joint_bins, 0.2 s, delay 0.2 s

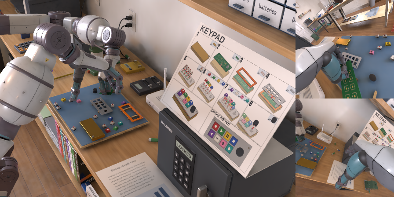R joints 12 78 68 122 88 -98 21, 498 -546 340, 0 0 -100, 100 0 0, 119, tips 21 -14 152, 30 130 154, 6 130 155. L joints 113 17 -76 92 105 -74 -48, 644 -183 76, 0 0 -100, 49 87 0, 0, tips 24 -41 134, 27 -67 137, 8 -55 79. Torso joints 278. Camera 243 -1536 1018, 34 75 -57, 92 -40 1

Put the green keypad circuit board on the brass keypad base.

128 128 128 128 128 128 128 255 128 128 128 128 128 128 128 128 128 130 115 126 117 136 107 93 0 128 128 128 128 128 128 128 128 128 128
